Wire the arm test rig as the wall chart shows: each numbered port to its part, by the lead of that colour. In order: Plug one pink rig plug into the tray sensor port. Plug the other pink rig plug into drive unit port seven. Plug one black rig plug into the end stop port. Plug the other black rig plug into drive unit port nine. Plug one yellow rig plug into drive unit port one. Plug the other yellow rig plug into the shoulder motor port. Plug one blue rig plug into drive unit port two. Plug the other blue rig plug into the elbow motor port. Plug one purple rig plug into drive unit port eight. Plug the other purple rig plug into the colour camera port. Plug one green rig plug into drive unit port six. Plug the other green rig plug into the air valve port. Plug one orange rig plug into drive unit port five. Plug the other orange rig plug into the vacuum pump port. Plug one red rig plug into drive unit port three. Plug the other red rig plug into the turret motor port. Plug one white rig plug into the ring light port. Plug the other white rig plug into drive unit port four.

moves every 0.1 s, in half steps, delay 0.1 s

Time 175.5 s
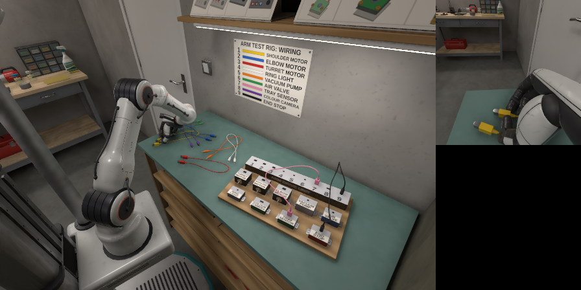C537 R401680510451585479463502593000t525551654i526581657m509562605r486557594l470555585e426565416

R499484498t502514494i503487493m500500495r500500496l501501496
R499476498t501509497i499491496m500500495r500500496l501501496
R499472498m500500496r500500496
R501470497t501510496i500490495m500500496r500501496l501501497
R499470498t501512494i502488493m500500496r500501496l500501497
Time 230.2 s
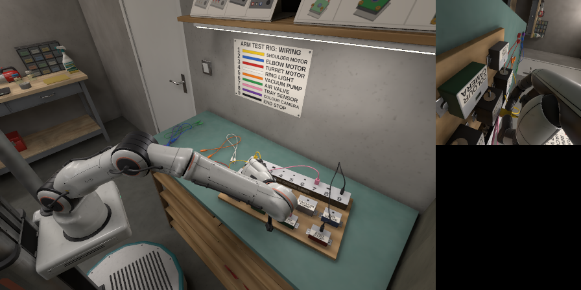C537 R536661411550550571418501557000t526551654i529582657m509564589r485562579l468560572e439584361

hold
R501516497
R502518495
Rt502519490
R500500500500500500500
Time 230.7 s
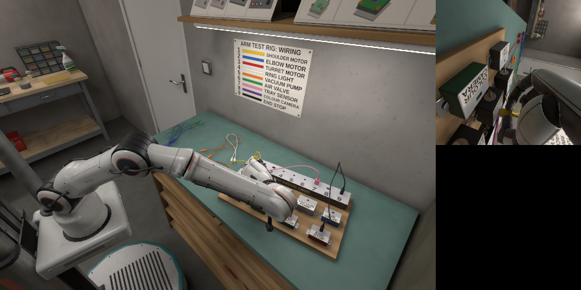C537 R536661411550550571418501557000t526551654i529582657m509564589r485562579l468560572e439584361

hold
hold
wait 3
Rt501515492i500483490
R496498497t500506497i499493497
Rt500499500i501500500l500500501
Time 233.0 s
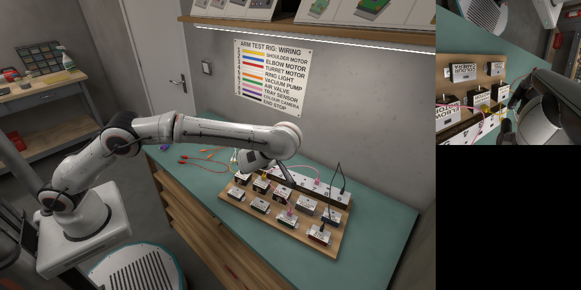C537 R532641405540570559410542511010t525544654i525590657m509562605r486558593l470555584e432572369

R499486507448464482500r500500501
R499488507449464484500
R498486510449466488500
R498486510447466489500
R498488510445466490500
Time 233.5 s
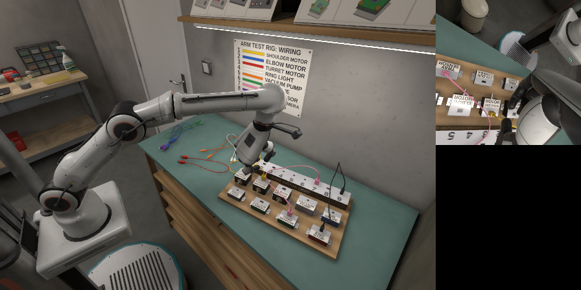C537 R532639405536586536422549460010t525544654i525590657m509562605r486557594l470556585e431571381

R498488510446466492500
R500490509447468494500
R499492507450470495500
R499494507453474497500
R498494505458478497500
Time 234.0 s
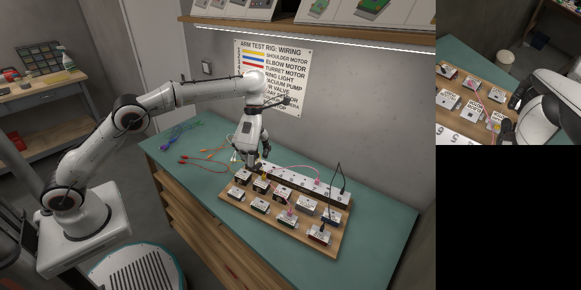C537 R533636405535594504445524420010t525544654i525590657m509562605r486557594l470556585e428571395

R500496504465482498500
R499498503472486499500
R499498503479490499500
R499498503487492500500
hold
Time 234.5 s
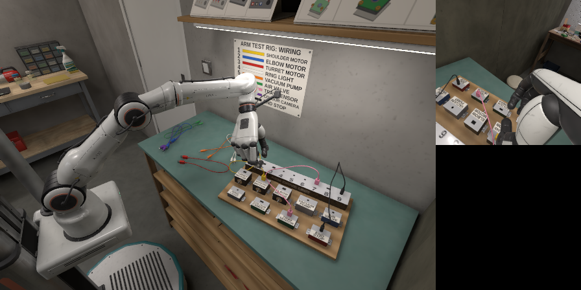C537 R533635405537592485457502410010t525544654i525590657m509562605r486557594l470556585e426573402

R497500499497500499500
hold
hold
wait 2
R498498496
hold
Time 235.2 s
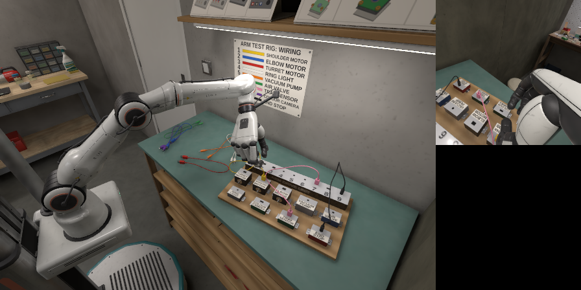C537 R533635405537591483458500409010t525544654i525590657m509562605r486557594l470556585e426573403

R498498496
hold
hold
R486502512t500499500
R471506526
R455508544
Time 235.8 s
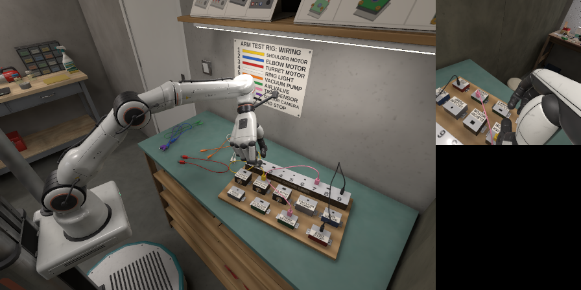C537 R531636407537591483458500409010t525544654i525590657m509562605r486557594l470556585e425572403

R446510553499498503500
R439512561503490510500
R436516563507480519500
R444510554513468529500
R457508543518460538500
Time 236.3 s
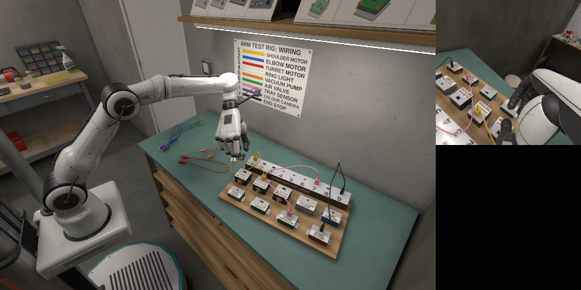C537 R516640423530595490469500405011t525543654i525590657m509562605r486557594l470556585e417566407

R467506535520456539500
R468506534522454538500
R468508534520452535500
R467508535521452532500
R467508537523452531500
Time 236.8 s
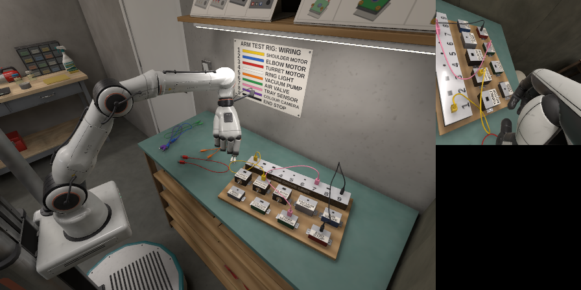C537 R504643435494599512510512401011t525543654i525590657m509562605r486557594l470556585e414562404

R467508537522450529500
R466510538523448526500
R465510541524448524500
R467510540523450522500
R467510540524448521500
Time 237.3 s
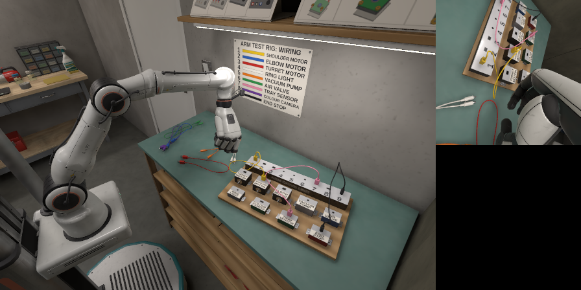C537 R493646447460589519548538421011t525543654i525590657m509562605r486557594l470556585e412560403

R466510543526446520500
R464510543525446518500
R462510544526446516500
R464510543527448513500
R463510542526448511500
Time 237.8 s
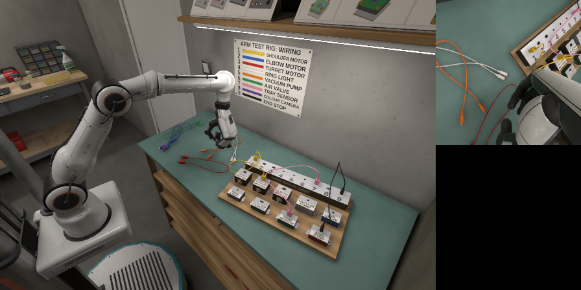C537 R482649458436576509569563464011t525543654i525590657m509562605r486557594l470556585e413561404

R460512545527446509500
R459510546529448508500
R459510546529448508500
R460510544530448505500
R457510547530446502500
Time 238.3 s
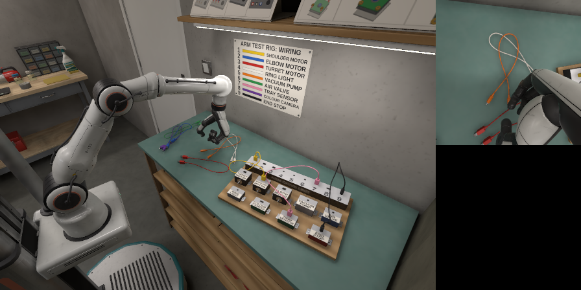C537 R471652470429569490567572518011t525543654i525590657m509562605r486557594l470556585e413562407

R454508546530448502500
R455508544530450500500
R455508544532448497500
R453506545534450496500
R453506545534450496500
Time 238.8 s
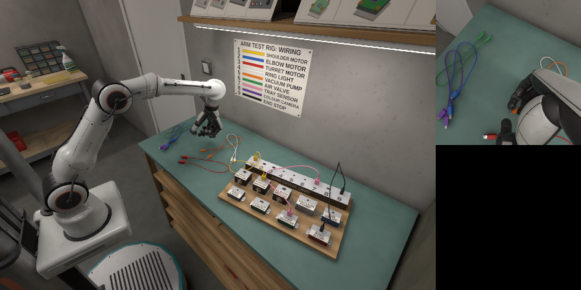C537 R459655482438574474543560567011t525543654i525590657m509562605r486557594l470556585e410562410

R452506545533450494500
R451508544535452493500
R448508543537452492500
R448506543536452490500
R448506543536454488500
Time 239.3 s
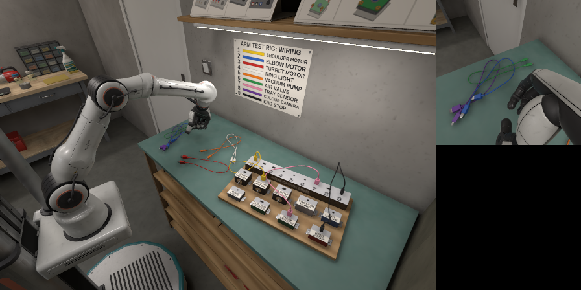C537 R447658495457586473505532595011t525543654i525590657m509562605r486557594l470556585e407561412

R448508543538456487500
R451508539536458486500
R454510533531464486500
R459514530528470488500
R472528519520480492500
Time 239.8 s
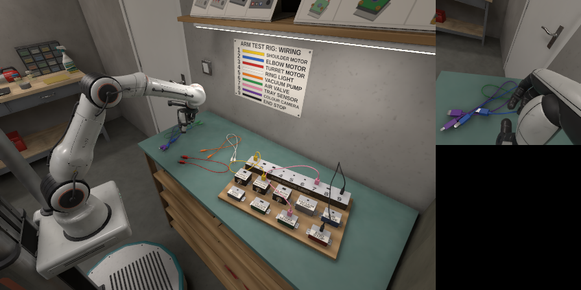C537 R435661507478597489467504594011t525543654i525590657m509562605r486557594l470556585e401559414

R483540511513488495500
R490538503506494499500
R496528500503498501500
R498514496
hold
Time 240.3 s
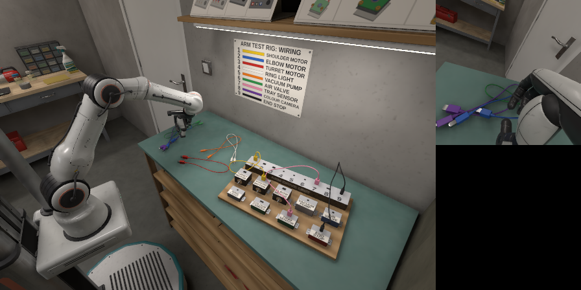C537 R431670510482598495459497591011t525543654i525590657m509562605r486557594l470556585e402561417

hold
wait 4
R501496497
hold
R501498497
hold
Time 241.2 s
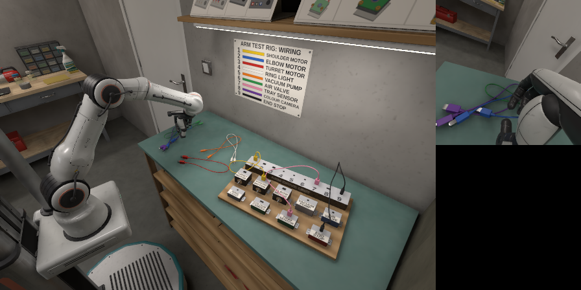C537 R432670510482598495459497591011t525543654i525590657m509562605r486557594l470556585e402561417

hold
R496498497t500502500i500498499
R494502497t500504499i500496498m500500498r500500498l501500498
R492504493t500501500i500498499m500501500r500500499l501500500
R491504491t500503499i500497499m500500498r500500498l500500498
R490504494t500499501i500501501m500500502r500500501l500500501
R490504494
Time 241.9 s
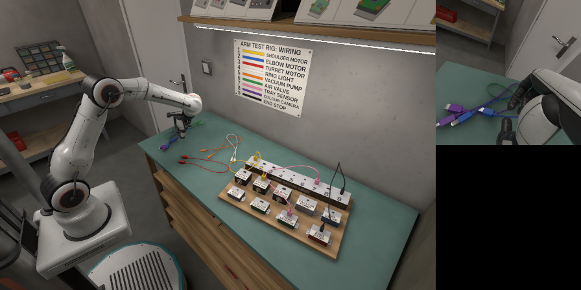C537 R430671510482598495459497591007t525546654i525587656m509562604r486557593l470556584e401560416

R492504493
R492504493
R490504494
R490504494
R492504493502500499500
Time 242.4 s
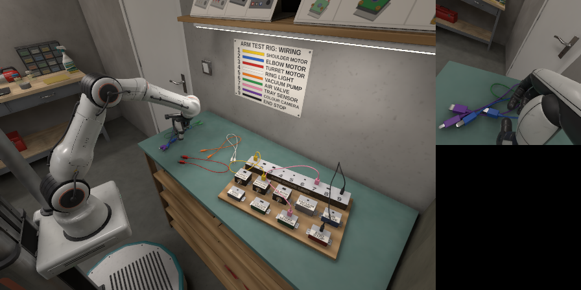C537 R428673508482598495459497591008t525545655i525588657m509561605r486557594l470556585e400559416

R492504493
R490504494
R490504494
R491504491
R491504491
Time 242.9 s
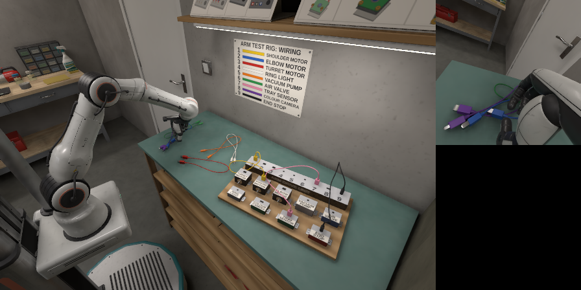C537 R426675507482598496459497591008t525545655i525588657m509561605r486557594l470556585e399558415

R490504494
R491504496
R492504493
R491504491
R492504493
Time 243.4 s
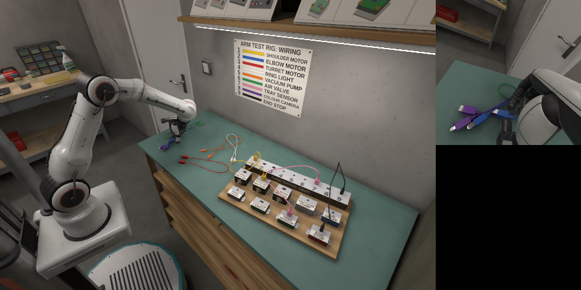C537 R423677506482598496459497591008t525545655i525588657m509561605r486557594l470556585e398558415

R496504497
R499504498
R501504497
hold
hold
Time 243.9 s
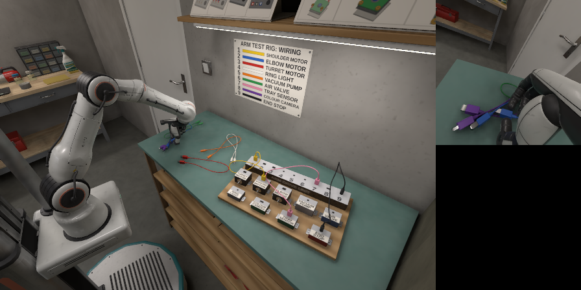C537 R423678506482598495459497591008t525545655i525588657m509561605r486557594l470556585e399558415

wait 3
Rt500503500i500498500
Rt499505500i500495500
hold
Rt500504500i501495500
Rt501500499i501497499
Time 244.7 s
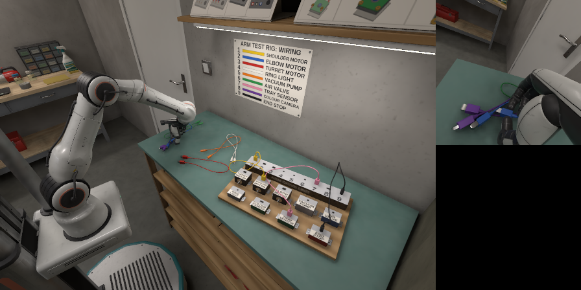C537 R423678506482598496459497591003t524549655i525585657m509561605r486557594l470556585e399558415

Rt502509495i502489494m500500497r500500497l500500497
Rt502517491i503482490m500499495r500500496l501500496
Rt503521490i504480489r500500496l501501496
Rm500500495r500500496l501501496
Rt503520490m500500495r500500496
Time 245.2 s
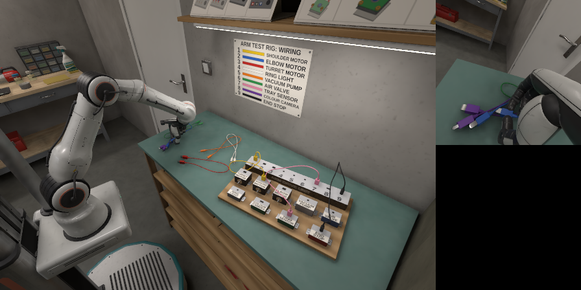C537 R423678506482598496459497591000t524550654i526581655m509561601r486557590l470556581e399558415

Rr500500496l501501497
Rm500500496r500501496l500501497
Rt503520490m500500496r499501496l500501497
R499492498
R499486498m500501496r499501497l500501497
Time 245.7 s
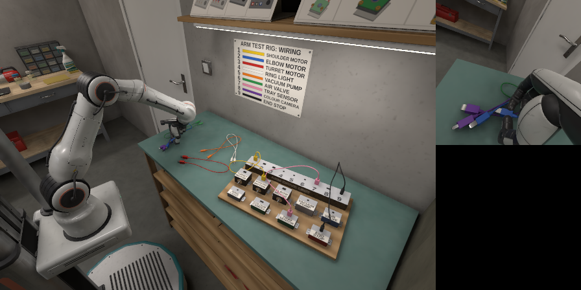C537 R423678506482598496459497591000t524551654i526581655m509561594r486558584l470558576e399558415

R498478496
R498472496
R499468498m500502498r500502498l500501499
R499470498500498500500
R501480497
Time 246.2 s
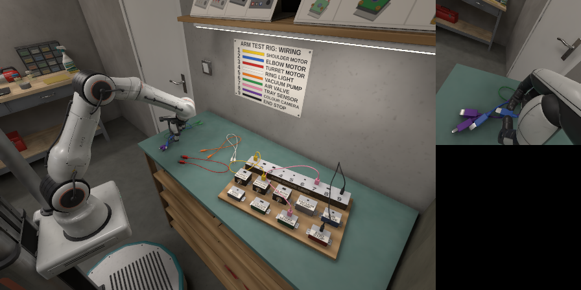C537 R422673506482598496459496591000t524551654i526581655m509562590r486559581l469559573e397556413

hold
hold
hold
hold
hold
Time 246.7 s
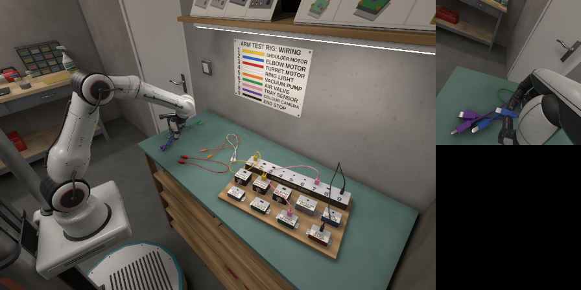C537 R423671506482598495458497591001t524551654i526581655m509564589r486560580l469560572e397555413

R497478499504498495500
R496458502507496492500
R496438505509496486500
R496426505511494483500
R495410507517490480500
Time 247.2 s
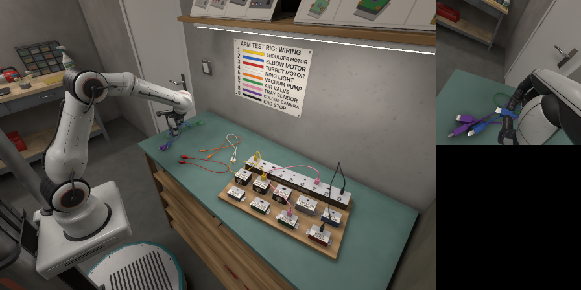C537 R423663507488599500456495590001t524551654i526581655m509564589r486560580l469560572e392552409

R496394509519488476500
R494384510518488475500
R495378512520488474500
R496380513520488474500
R494380514520488474500
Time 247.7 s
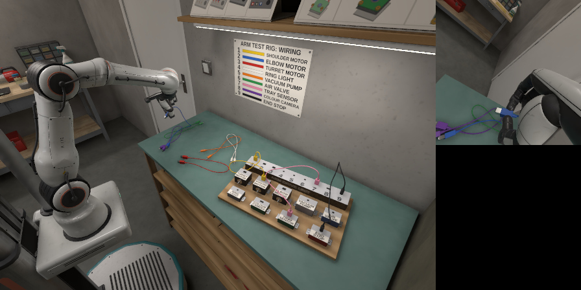C537 R423634511510598517446491583001t524551654i526581655m509564589r486560580l469560572e380543396

R495382516520488474500
R497382520522488473500
R497382520522488473500
R496382518522488473500
R498384517522488473500
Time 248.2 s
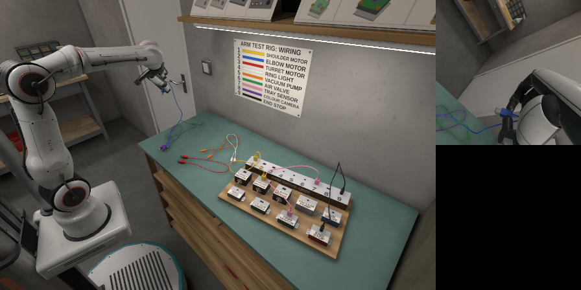C537 R423601518531587538434491574001t524551654i526581655m509564589r486560580l469560572e371539386

R499384519522488473500
R499386519520488474500
R500392518521488476500
R499406516520490478500
R500416513517492480500
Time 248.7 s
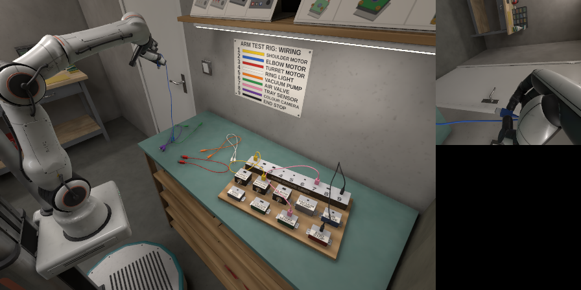C537 R423569525545568558424495565001t524551654i526581655m509564589r486560580l469560572e368538382

R500432509514494484500
R499446507511494487500
R500460504508496489500
R501472502505496493500
R500484500505498497500
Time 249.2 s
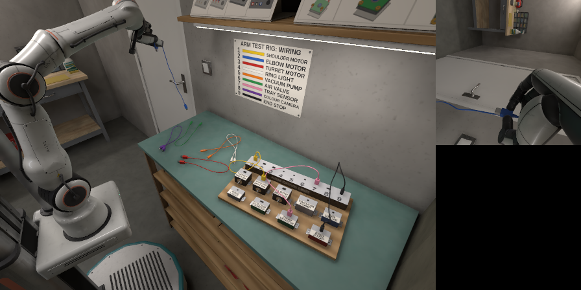C537 R423551529550554568420500560001t524551654i526581655m509564589r486560580l469560572e368538382

R501494497
hold
hold
hold
hold
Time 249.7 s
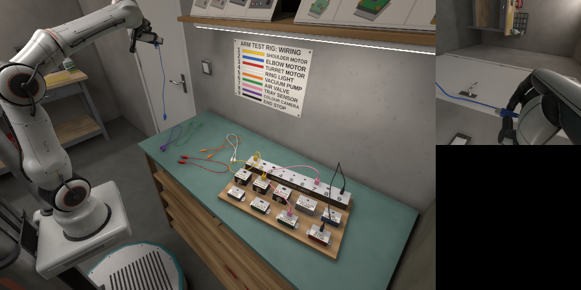C537 R423549530550552569419500559001t524551654i526581655m509564589r486560580l469560572e368538382

hold
hold
hold
hold
hold
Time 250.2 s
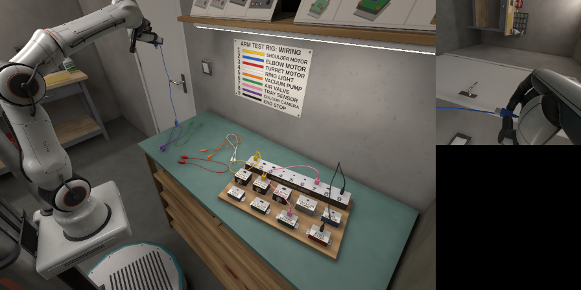C537 R423549530550552569419500559001t524551654i526581655m509564589r486560580l469560572e368538382

hold
hold
hold
hold
hold
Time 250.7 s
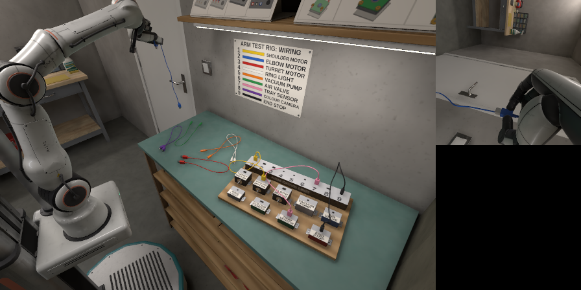C537 R423549530550552569419500559001t524551654i526581655m509564589r486560580l469560572e368538382

hold
hold
hold
hold
hold
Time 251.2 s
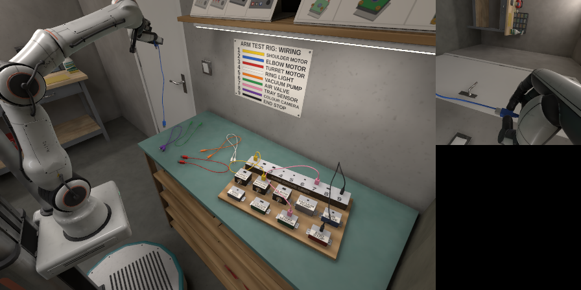C537 R423549530550552569419500559001t524551654i526581655m509564589r486560580l469560572e368538382

hold
hold
hold
hold
hold
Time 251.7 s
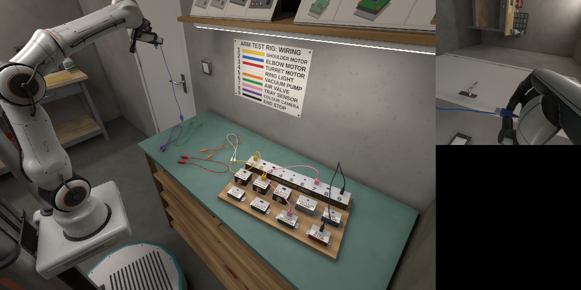C537 R423549530550552569419500559001t524551654i526581655m509564589r486560580l469560572e368538382

hold
hold
hold
hold
hold
